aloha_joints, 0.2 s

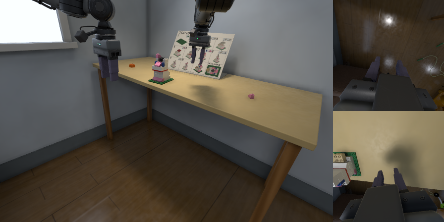R joints -3 0 -4 93 5 -90 12, 411 -226 877, 0 1 -100, -22 -98 -1, 30. L joints -11 36 -73 116 5 -79 41, 75 83 859, -1 0 -100, -50 -86 0, 46. Torso joints 614. Base. Camera -464 -213 1026, 88 13 -46, 17 -98 5
[-0.199, 0.626, -1.279, 2.026, 0.089, -1.374, 0.720, 0.49, -0.060, -0.002, -0.063, 1.629, 0.084, -1.573, 0.202, 0.32, 0.614, 0.000, 0.000, 0.000]

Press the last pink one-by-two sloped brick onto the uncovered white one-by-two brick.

[-0.199, 0.626, -1.279, 2.026, 0.089, -1.374, 0.720, 0.49, -0.097, -0.012, 0.117, 1.620, -0.004, -1.523, 0.048, 0.32, 0.614, 0.000, 0.000, 0.000]
